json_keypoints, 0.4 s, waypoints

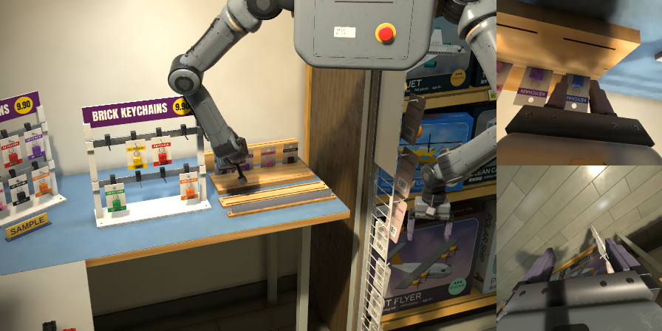R 49 -240 27, 0 0 -100, 0 100 0, 94. L 369 441 47, 64 33 -69, -47 89 0, 41. Base. Camera -1506 30 992, 89 16 -44, 17 -99 -1
{"right": {"points": [49.7, -239.9, 146.8, 49.3, -296.9, 26.8, 49.5, -182.9, 26.7]}, "left": {"points": [292.6, 401.5, 130.3, 355.0, 468.3, 46.9, 383.2, 414.7, 47.1]}, "base": [0.0, 0.0, 0.000]}

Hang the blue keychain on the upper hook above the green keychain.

{"left": {"points": [316.9, 412.6, 110.7, 378.8, 479.7, 27.2, 406.9, 426.1, 26.9]}, "base": [-0.1, 0.0, 0.000]}
